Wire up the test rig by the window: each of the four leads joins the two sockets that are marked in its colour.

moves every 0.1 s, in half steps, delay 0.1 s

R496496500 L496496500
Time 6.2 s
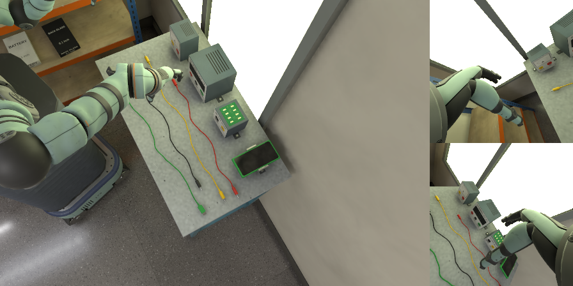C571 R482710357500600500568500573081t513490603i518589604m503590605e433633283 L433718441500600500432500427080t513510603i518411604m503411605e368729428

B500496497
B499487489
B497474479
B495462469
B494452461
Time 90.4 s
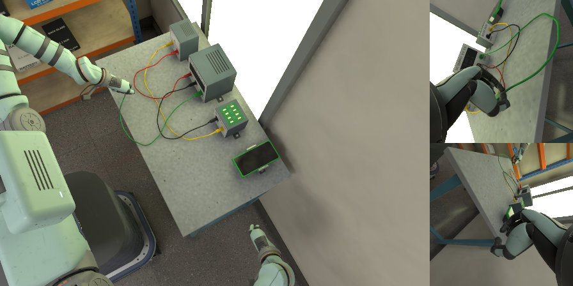C571 R559768262531593521452496588006t515526590i515553592m505536562e507735183 L444782389508598520401506513000t514469589i516456592m505466554e360696393

L552422455490526497500
L546422450492526498500
L545424447492526498500
L545424447489526499500
L547424448489526499500
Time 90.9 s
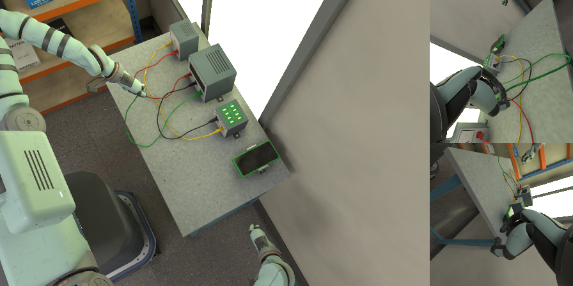C571 R559768262531593521452496588006t515526590i515553592m505536562e507735183 L458762377514598511407509536000t514469590i516456592m505466554e363695394

L549430443490526497500
L554440438490526497500
L560454435492526498500e582532524
L565468431492524498500e594530519
L567486427492520498500
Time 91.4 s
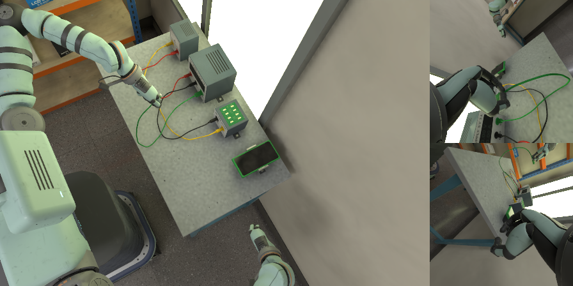C571 R559768262531593521452496588006t515526590i515553592m505536562e507735183 L474746360516599499419514557000t514469590i516456592m505466554e378702400

L567502427493518496500
L566518429495516497500
L565530431495512497500
L564538432496512498500
L562542436496510498500
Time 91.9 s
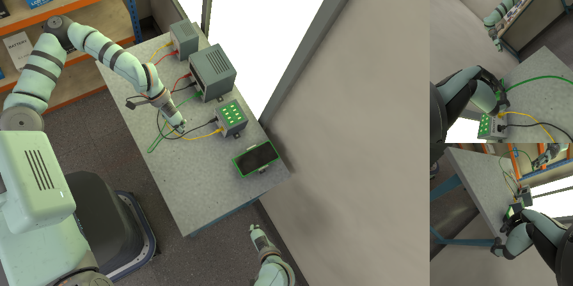C571 R559768262531593521452496588006t515526590i515553592m505536562e507735183 L493750340516598491429518568000t514469590i516456592m505466554e406712400

L562544436496510498500
L562542436497510496500
L562542436496510495500
L564542437495510497500
L561540442496510498500
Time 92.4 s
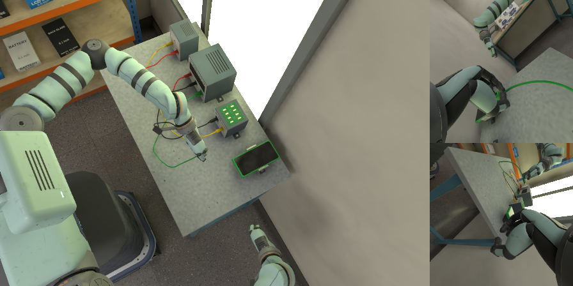C571 R559768262531593521452496588006t515526590i515553592m505536562e507735183 L511762322516598486437521575000t514469590i516456592m505466554e429724390

L559538450496508498500
L558532468497508496500
L554524484497508496500
L547516494496508498500
L538512498496506498500
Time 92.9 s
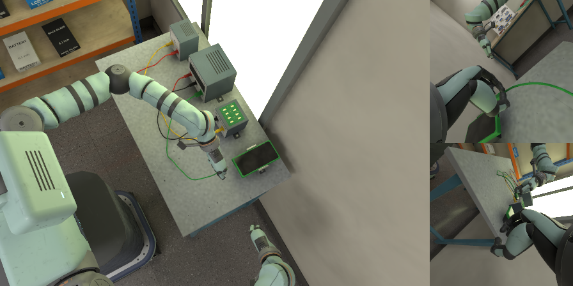C571 R559768262531593521452496588006t515526590i515553592m505536562e507735183 L527771311515597481445524580000t514469590i516456592m505466554e445733375

L520506502
hold
L498498504
hold
hold
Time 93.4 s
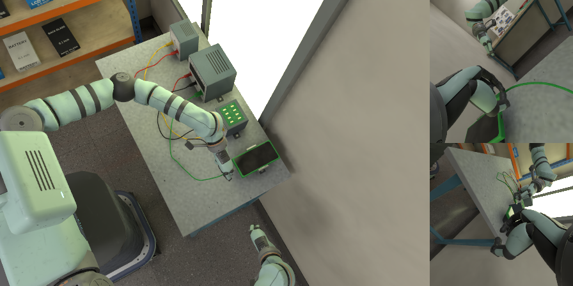C571 R559768262531593521452496588006t515526590i515553592m505536562e507735183 L532772311515597480447525581000t514469590i516456592m505466554e448735370

hold
hold
L495496502
hold
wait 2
L498508504494500499500
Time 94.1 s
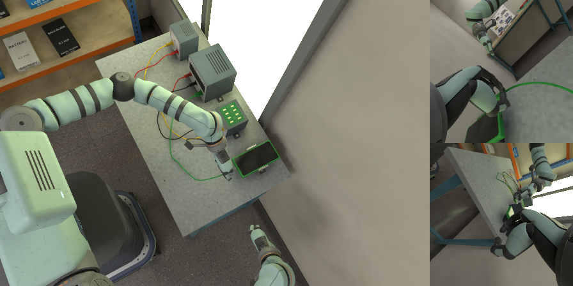C571 R559768262531593521452496588006t515526590i515553592m505536562e507735183 L532772311515597480447525581000t514469590i516456592m505466554e448735370

L500522504488498498500
L502534505482496495500
L502540505478496495500
L502536505480498496500
L503528506484498496500
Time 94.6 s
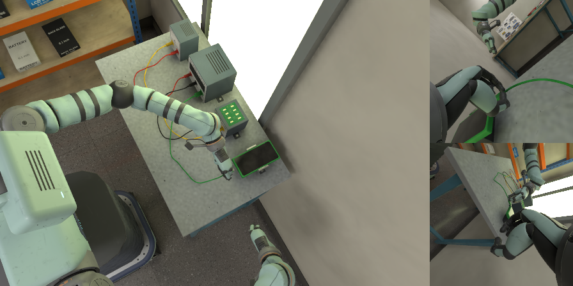C571 R559769262531593521452496588006t515526590i515553592m505536562e507735183 L533781312518592466446538575000t514469590i516456592m505466554e445745368

L506516506490498497500
L508506507
hold
hold
L497496501
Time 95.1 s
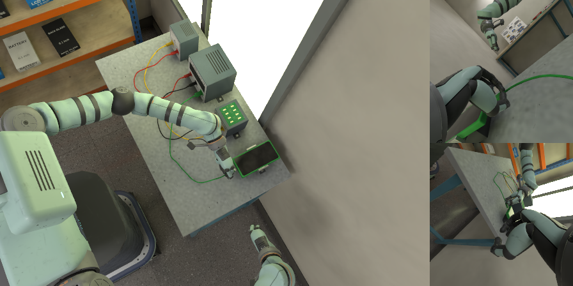C571 R559769262531593521452496588006t515526590i515553592m505536562e507735183 L535784313520590461446543572000t514469590i516456592m505466554e444750365

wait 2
L499494502
L503494504499500497500
L504496505
L503498504
L504496505
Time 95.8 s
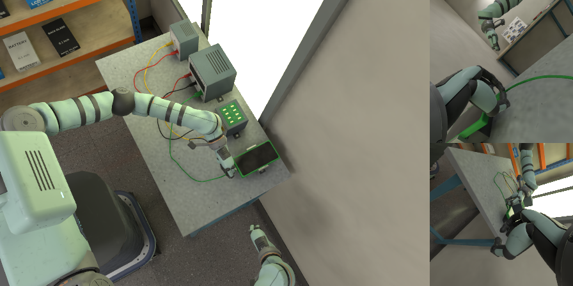C571 R559768262531593521452496588006t515526590i515553592m505536562e507735183 L536784314521590461446544572000t514469590i516456592m505466554e445750364

L503496506
hold
L502498505
hold
hold
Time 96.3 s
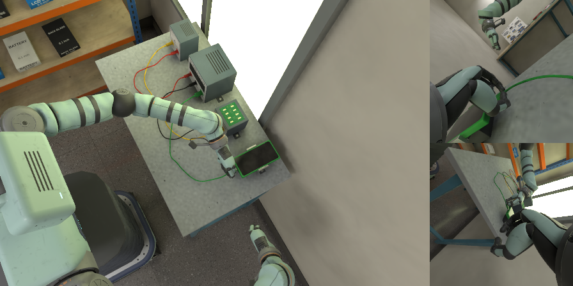C571 R559768262531593521452496588006t515526590i515553592m505536562e507735183 L536784314521590461447544572000t515469590i516456592m505466554e446750363

L501496507
L501496510
L503498511
L506498510
L508498511i501504498
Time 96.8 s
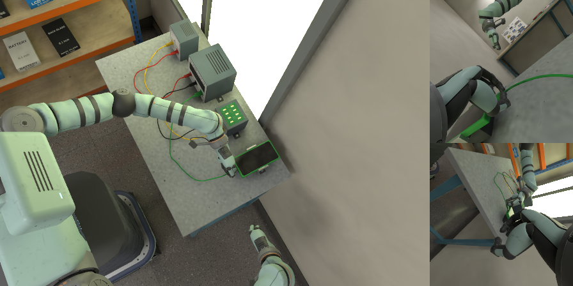C571 R559768262531593521452496588006t515526590i515553592m505536562e507735183 L537784314521590461447544572000t515469590i516456593m505466554e446750363

L509498512
hold
hold
hold
L505498512
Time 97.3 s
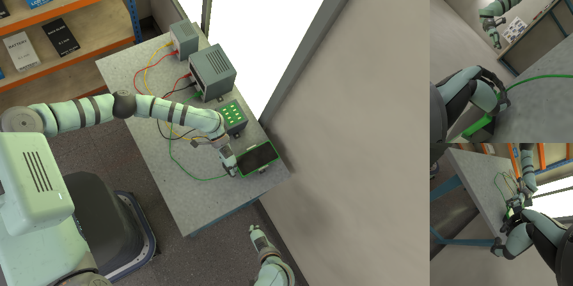C571 R559768262531593521452496588006t515526590i515553592m505536562e507735183 L538784315521590461447544572000t516469590i517456593m505466554e447749362

L507498513
L508498514
hold
hold
L504498509i500503499
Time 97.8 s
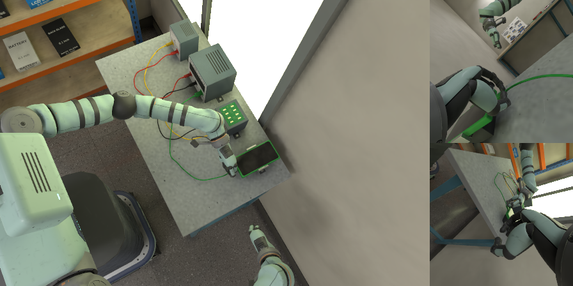C571 R559768262532592521452496588006t515526590i515553592m505536562e507735183 L538784315521590461447544572000t516469590i517456593m505466554e447749361

L501498507
L498496504e501492507
L496496500
L496496500
hold
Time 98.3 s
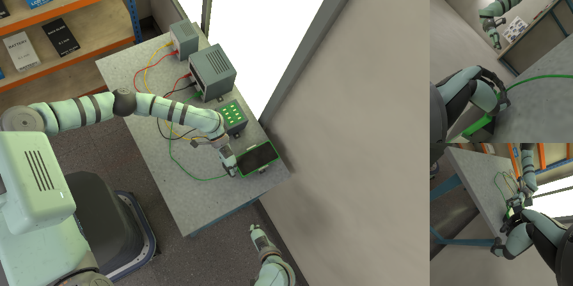C571 R559769262531593521452496588006t515526590i515553592m505536562e507735183 L537784315521590461446544572000t515468590i517455593m505466554e446749363

hold
Lt499504501i497493498m500498507
L499496502t499507501i496490497
Lt499507501i496489497
L498494504t499506501i497492499m500498503
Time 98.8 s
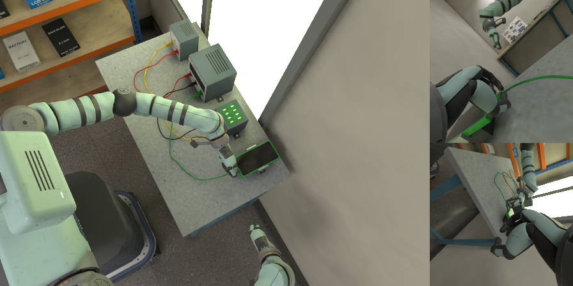C571 R559768262531593521452496588006t515526590i515553592m505536562e507735183 L537784315521590461446544572002t515472590i515450590m505465560e446749363

L495482502t500501500i499497500m500499501
L492470498t500499500i500502501m500499501
L489466496m500500501
L489472496i500503501
L494482499
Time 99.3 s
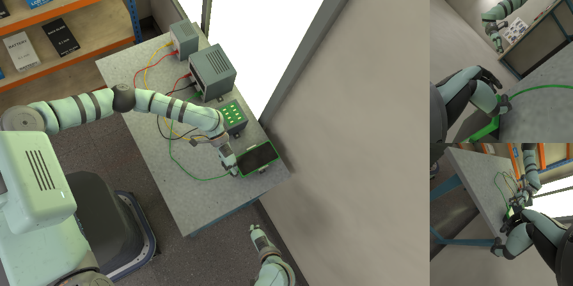C571 R559768262531593521452496588006t515526590i515553592m505536562e507735183 L536778315521590461446544572007t514474591i515446591m505464562e446747366

hold
hold
L496498500
hold
R496494500t500496500i500504500 L494494499t500504500i500496500
R490488497t499491501i499509500 L485478494t499509500i499491500
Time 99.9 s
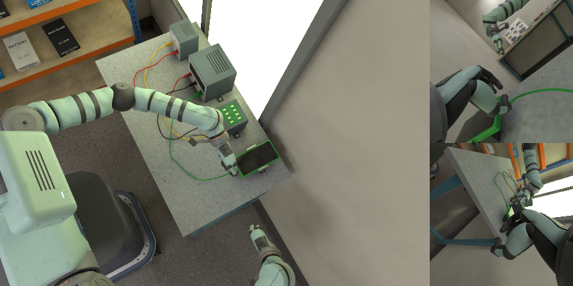C571 R559768262531593521452496588006t515526590i515553592m505536562e507735183 L536777314521590461446544572006t514474591i515447592m505464562e446746367

R485480494t498486501i498514499 L473460490t499514501i498486500
R478470490t497487502i498513500 L455444496505498498500t498513501i498487500
R473462487t498491500 L437438507512496500500
R467460485500506500500 L429450530521494500500
R466462484499512502500t501498499 L428466552528490499500e451432569
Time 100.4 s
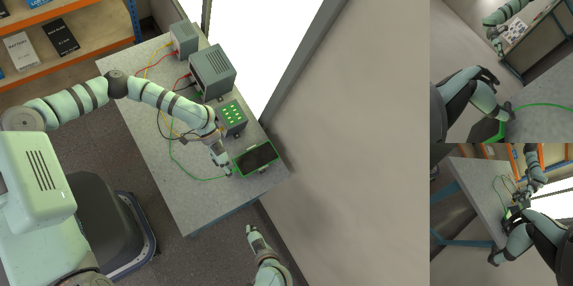C571 R555763260532593521453496588029t512511592i513568592m505536562e505731179 L527767314522591466445541573029t513489592i513431592m505464562e440740377

R467472485498516504500 L430472562530488498500
R470482488498518504500 L430476567532488499500t501501500
R476486489499518502500 L430478567532488499500
R481490489499516502500 L431478565532488499500
R483494493499514502500 L434478562532490499500
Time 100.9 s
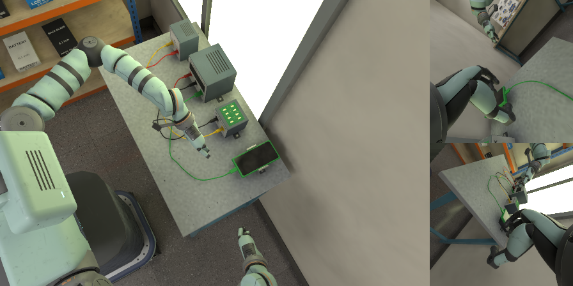C571 R548757256533593515466497594031t513509591i513569592m505536562e500723170 L509760331526596495437521575031t513491592i513430592m505464562e424722393

R487496495499512502500 L441480559530490498500
R490496497499508502500 L455486546523492499500
R492496498499504502500 L468488530516494500500
R496496498500502500500 L482492517509496500500
hold
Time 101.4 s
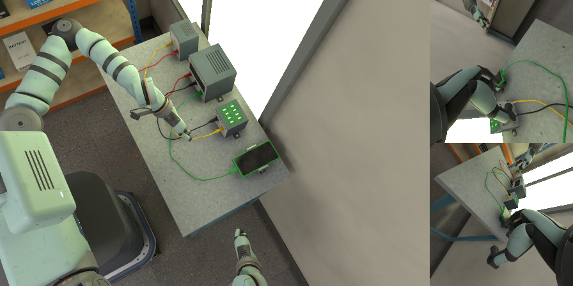C571 R545756254532594511476497597031t513509591i513569592m505536562e498719168 L495756345528594520431505573031t513491592i513430592m505464562e411712399

hold
hold
hold
hold
hold
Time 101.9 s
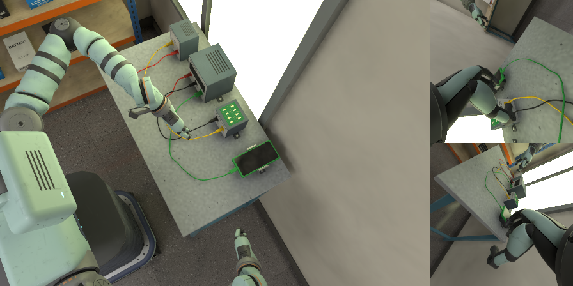C571 R545756254533594511476497597031t513509591i513569592m505536562e497719167 L495756346527594521431504572031t513491592i513430592m505464562e410712399

hold
hold
hold
hold
hold
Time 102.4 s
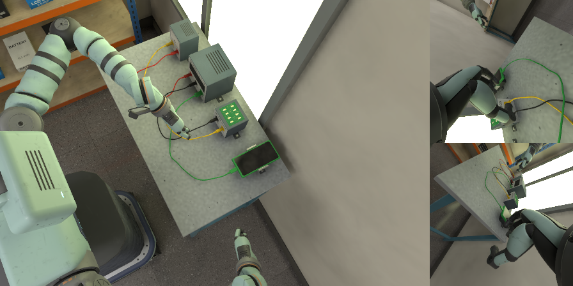C571 R545756254533594511476497597031t513509591i513569592m505536562e497719167 L495756346527594521431504572031t513491592i513430592m505464562e410712399

done
